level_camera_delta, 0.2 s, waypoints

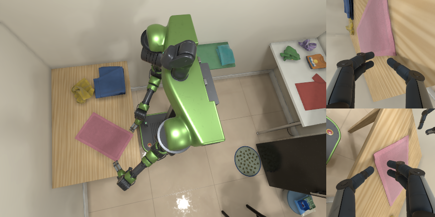R -117 1446 249, -42 74 -52, -47 -67 -57, 28, tips 0 -23 145, 12 22 146, -12 22 146. L -234 1446 -34, -48 57 67, 33 82 -47, 28, tips 0 23 145, 12 -22 147, -12 -22 146. Base. Camera 1524, 8 95 29, 100 -9 0

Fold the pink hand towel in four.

R486492503501510498520t500487500i500513500m500513500 L499496501498493497520t500513500i500487500m500487500 B500500500
